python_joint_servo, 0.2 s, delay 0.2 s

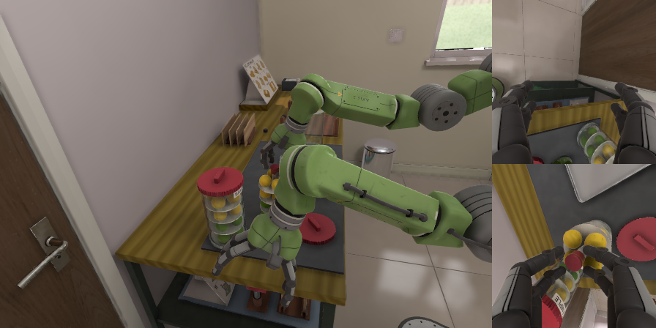R joints -34 41 13 53 136 104 -4, 655 133 206, 40 3 -91, -91 -7 -40, 28, tips 19 -22 146, 18 22 146, -18 22 147, -18 -22 147. L joints 30 -7 43 80 137 112 -44, 503 472 173, 30 30 -91, 85 35 39, 125, tips 19 71 147, 18 -71 147, -18 -70 147, -18 70 147. Torso joints 835. Base. Camera 273 744 632, 55 -67 -50, -80 -59 -8
right.servo_j([-0.598, 0.715, 0.223, 0.928, 2.371, 1.809, -0.065])
right.gripper.move(0.028)
right.move_thumb(0.019, -0.022, 0.146)
right.move_index(0.018, 0.022, 0.146)
right.move_middle(-0.018, 0.022, 0.147)
right.move_ring(-0.018, -0.022, 0.147)
left.servo_j([0.521, -0.121, 0.753, 1.401, 2.388, 1.962, -0.769])
left.gripper.move(0.125)
left.move_thumb(0.019, 0.071, 0.147)
left.move_index(0.018, -0.071, 0.147)
left.move_middle(-0.018, -0.070, 0.147)
left.move_ring(-0.018, 0.070, 0.147)
torso.move(0.835)
base.move(0.000, 0.000, 0.000)

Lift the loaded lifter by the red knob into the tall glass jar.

right.servo_j([-0.598, 0.712, 0.223, 0.930, 2.372, 1.807, -0.064])
right.gripper.move(0.009)
right.move_thumb(0.019, -0.008, 0.145)
right.move_index(0.018, 0.009, 0.144)
right.move_middle(-0.018, 0.009, 0.144)
right.move_ring(-0.018, -0.009, 0.145)
left.move_thumb(0.019, 0.070, 0.147)
left.move_ring(-0.018, 0.071, 0.147)
